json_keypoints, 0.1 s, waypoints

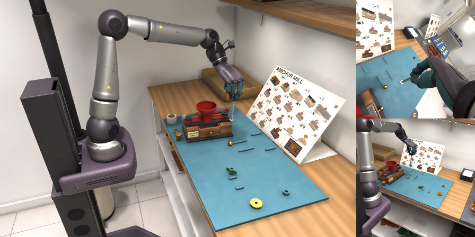R 560 -7 273, 0 0 -100, 42 -91 0, 0, tips 15 41 125, 24 54 126, 7 54 126, -10 41 60, -21 41 54. Base. Camera 113 -861 748, 22 83 -51, 96 -28 -5
{"arm": {"points": [560.3, -7.0, 392.8, 556.2, 2.0, 272.7, 564.6, -16.1, 272.8], "thumb": [15.4, 40.5, 124.7], "index": [23.6, 53.7, 125.9], "middle": [6.6, 54.3, 125.6], "ring": [-9.7, 40.9, 59.8], "little": [-21.2, 40.8, 54.0]}, "base": [0.0, 0.0, 0.000]}

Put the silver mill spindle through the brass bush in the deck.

{"arm": {"points": [548.6, 64.6, 409.4, 543.8, 74.1, 289.4, 553.4, 56.1, 289.3], "thumb": [15.3, 47.2, 122.6], "index": [22.6, 49.8, 124.6], "middle": [6.3, 50.5, 123.9], "ring": [-9.7, 41.0, 59.5], "little": [-20.4, 40.0, 54.5]}, "base": [0.0, 0.0, -0.001]}
